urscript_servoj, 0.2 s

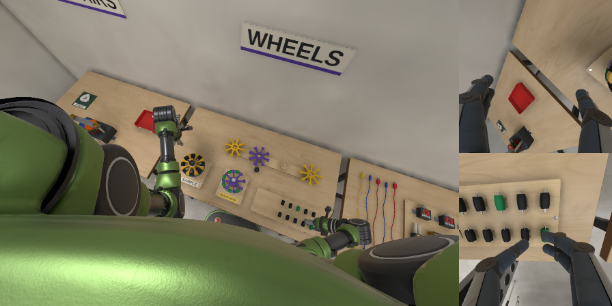R joints 58 -11 85 26 -110 36, 235 -368 65, 1 8 -100, -5 -100 -8, 20, tips 0 -19 146, 12 18 146, -12 18 147. L joints 24 0 101 0 -106 0, 488 404 217, 51 23 -83, -75 -34 -56, 126, tips 0 75 145, 12 -74 147, -12 -74 147. Torso joints 831. Base. Camera 89 16 1033, 39 11 -91, 27 -96 0
servoj([1.0099, -0.2003, 1.4764, 0.4491, -1.9186, 0.6248]) # right
rq_move(214) # right
set_thumb([0.000, -0.019, 0.146]) # right
set_index([0.012, 0.018, 0.146]) # right
set_middle([-0.012, 0.018, 0.147]) # right
servoj([0.4223, -0.0051, 1.7554, 0.0006, -1.8516, 0.0014]) # left
rq_move(0) # left
set_thumb([0.000, 0.075, 0.145]) # left
set_index([0.012, -0.074, 0.147]) # left
set_middle([-0.012, -0.074, 0.147]) # left
set_torso([0.831])
set_base([0.000, 0.000, 0.0000])

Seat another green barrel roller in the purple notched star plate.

servoj([1.0582, -0.1675, 1.4078, 0.4354, -1.8778, 0.6131]) # right
rq_move(215) # right
set_base([0.000, 0.000, -0.0001])
